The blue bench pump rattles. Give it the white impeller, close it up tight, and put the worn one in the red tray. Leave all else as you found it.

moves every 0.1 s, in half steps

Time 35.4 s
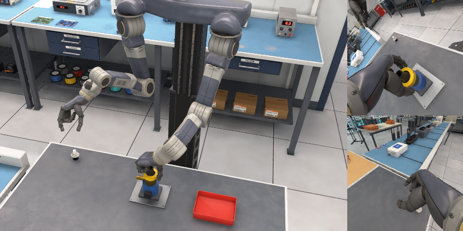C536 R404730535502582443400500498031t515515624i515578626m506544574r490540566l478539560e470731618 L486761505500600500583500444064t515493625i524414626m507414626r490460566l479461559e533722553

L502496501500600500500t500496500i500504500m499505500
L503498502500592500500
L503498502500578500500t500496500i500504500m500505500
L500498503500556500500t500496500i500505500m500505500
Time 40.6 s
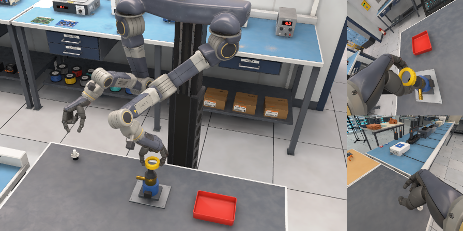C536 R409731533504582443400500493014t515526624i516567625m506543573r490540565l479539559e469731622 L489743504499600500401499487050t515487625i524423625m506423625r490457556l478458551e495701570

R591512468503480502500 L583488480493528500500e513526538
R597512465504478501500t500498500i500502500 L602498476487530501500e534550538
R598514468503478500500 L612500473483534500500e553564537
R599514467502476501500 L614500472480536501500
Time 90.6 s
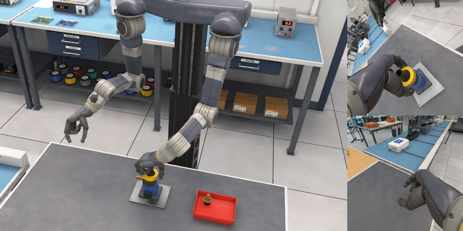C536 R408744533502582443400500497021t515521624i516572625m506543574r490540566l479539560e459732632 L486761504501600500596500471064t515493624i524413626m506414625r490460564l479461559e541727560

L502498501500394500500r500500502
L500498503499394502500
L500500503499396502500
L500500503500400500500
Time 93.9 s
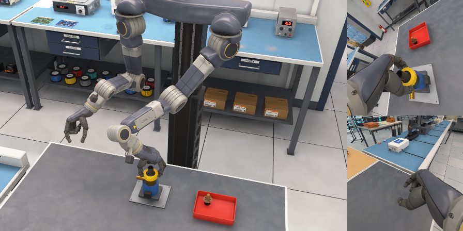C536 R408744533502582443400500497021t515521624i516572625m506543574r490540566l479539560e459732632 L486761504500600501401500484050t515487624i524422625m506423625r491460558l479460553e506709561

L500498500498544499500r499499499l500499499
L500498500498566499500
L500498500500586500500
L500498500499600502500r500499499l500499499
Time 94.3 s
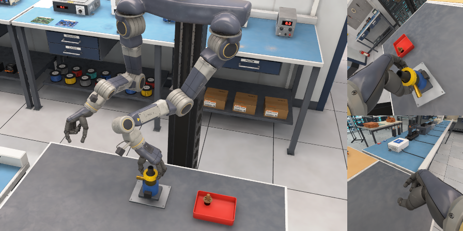C536 R408744533502582443400500497021t515521624i516572625m506543574r490540566l479539560e459732632 L486761504500600500407500536050t515487624i524423625m506423625r490459557l479459552e513718568

L500498503499608502500
L500498503500610500500
L500498503500608500500r500499499
L500498503500608500500
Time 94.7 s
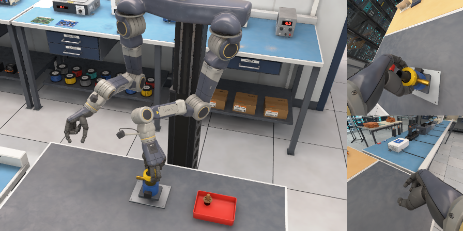C536 R408744532502582443400500497021t515521624i516572625m506543574r490540566l479539560e459732632 L486761504500600501463499593050t515488624i524422625m506423625r490458556l478458551e533729576

L500498503498608499500
L499498504499608502500
L502498504499606502500
L502498504499602502500
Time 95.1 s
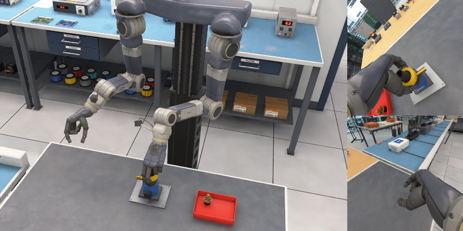C536 R408744532502582443400500497021t515521624i516572625m506543574r490540566l479539560e459732632 L486761504500600500532500595050t516487624i524422625m506423625r490458556l478458551e548732582

L502498504500598500500e516502487
L502498504500598500500t499483497m500510498r500499500e510498465
L502498504502600501500
L503498502502604501500
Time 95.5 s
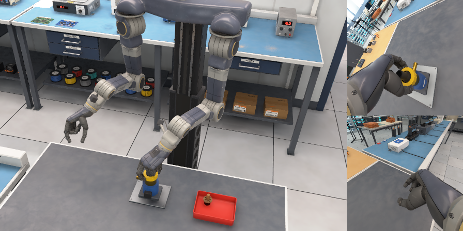C536 R408744533502582443400500497021t515521624i516572625m506543574r490540566l479539560e459732632 L485761504501600500592500540050t514487624i524422625m506423625r490457556l478458551e549732576

L503498502502606501500e478484419
L504498501502608501500
L506498502503610500500
L504498501501610498500
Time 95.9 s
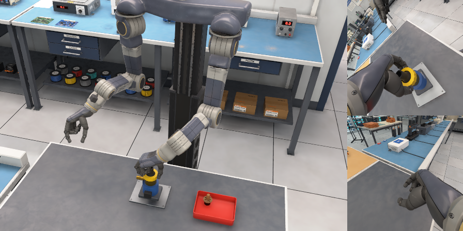C536 R408744533502582443400500497021t515521624i516572625m506543574r490540566l479539560e459732632 L485761504500600499595500470050t514488624i524423625m506423625r490457556l478458551e545727558

L504498501501608498500
L504496501501608498500
L506496499501606498500
L506496499501596498500
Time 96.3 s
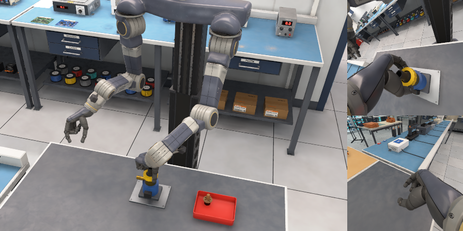C536 R408744533502582443400500497021t515521624i516572625m506543574r490540566l479539560e459732632 L486761504500600500536500407050t515487624i524422625m507423625r490457556l478458551e537715540

L506496499501584498500t500488499i499507499m500507499
L504496498501564498500t500497500i500502500m500502500
L504496498501542498500t500501500i500499500m500499500
Lt500503500i500498500m500498500
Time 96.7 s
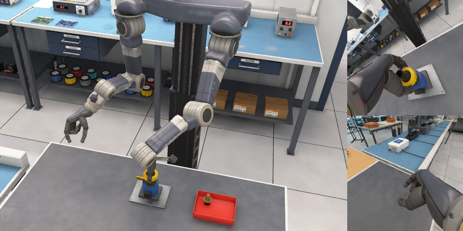C536 R408744533502582443400500497021t515521624i516572625m506543574r490540566l479539560e459732632 L486761504499600501495501400053t515488624i524420625m506420626r490457556l478458551e531706533

L504498501498498499500t500504500i500498500m500498500
L504498501498480499500t500505500i500496500m500496500
L503498502500462500500i500494500m500493499r500502504l500501504
L502498504500440500500t500502500m500493499r500501504l500501503
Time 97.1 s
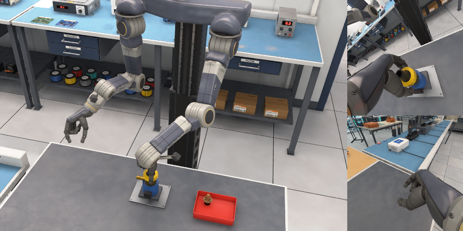C536 R408744533502582443400500497021t515521624i516572625m506543574r490540566l479539560e459732632 L486761504500600500516500401063t515493624i524414625m507414625r490459558l478459553e533708535

L503500502500420500500i500498500m500497500r500500505l501502506
L503500502500404500500r500501504
L502498504500396500500t500499500m500502500r500501505l500500503
L502498504500394500500r500502503l500500502
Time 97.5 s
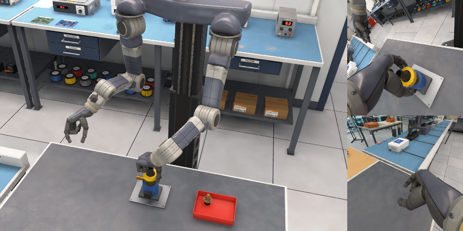C536 R408744533502582443400500497021t515521624i516572625m506543574r490540566l479539560e459732632 L486761504500600500578500437065t515493624i524414625m507413625r490460564l479460558e541720546

L502500501500394500500r500500502
L500500503500392500500r500500501
L500498503500392500500l500500501
L500498503500394500500
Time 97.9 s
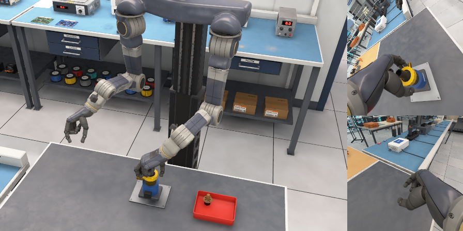C536 R408744533502582443400500497021t515521624i516572625m506543574r490540566l479539560e459732632 L486761504501600500599499513064t515493624i524414625m507414625r490460566l479461559e547730566

L499500502500396500500
L499500502499398502500
L498498503497402500500e508506547
L498498503498404499500
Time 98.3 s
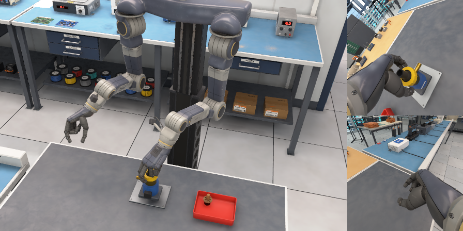C536 R408744533502582443400500497021t515521624i516572625m506543574r490540566l479539560e459732632 L486761504500600500563500578064t515493624i524414625m507414625r490460566l478461560e551732580

L498500503501406498500
L499500502500404500500
L499500502498398499500
L499500502500394497500
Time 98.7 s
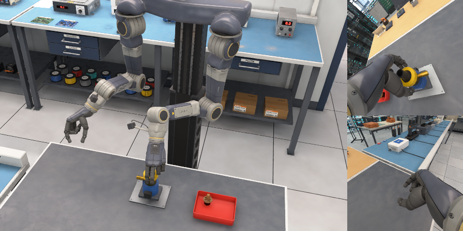C536 R408744533502582443400500497021t515521624i516572625m506543574r490540566l479539560e459732632 L486761504499600500504500600064t515493624i524414625m507414625r490460566l478461560e547732578

L499500502501392498500
L499500502501392498500e408470460
L500498503501392498500
L499498504501392498500
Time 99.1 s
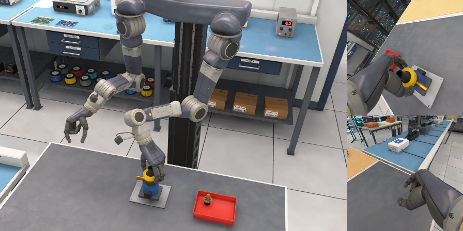C536 R408744533502582443400500497021t515521624i516572625m506543574r490540566l479539560e459732632 L486761504499600499423500564064t515493624i524414625m507414625r490460566l478461560e529726570

L500498503501392498500t500498500m500501500
L500496503503398500500t500494500i499505500m500505500
L502496501503408500500e424438466
L503498502501428498500t500495500i500505500m500505500e436446480
